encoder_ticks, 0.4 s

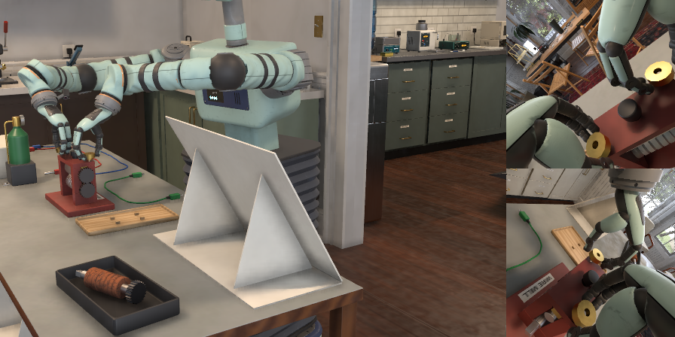R joints 79 46 -53 72 128 -85 -20, 587 -108 140, 0 -1 -100, 16 99 -1, 32, tips 13 17 104, 18 61 106, 3 61 106. L joints 100 33 -80 88 85 -90 108, 577 0 140, 0 -1 -100, -100 -1 0, 31, tips 13 -18 104, 18 -61 106, 3 -60 105. Torso joints 212. Base. Camera 1456 1317 496, -73 -64 -25, -66 75 0
2947,2576,1448,2864,3504,1080,1822,32,13,17,104,18,61,106,3,61,106,3182,2428,1134,3044,3019,1022,3282,31,13,-18,104,18,-61,106,3,-60,105,212,0,0,2048

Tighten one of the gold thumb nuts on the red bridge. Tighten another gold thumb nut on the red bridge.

3022,2439,1459,2577,3733,733,1535,32,12,17,104,18,61,105,4,61,106,3267,2312,1049,2906,3215,792,3697,31,12,-18,104,18,-61,106,3,-60,105,212,0,0,2048
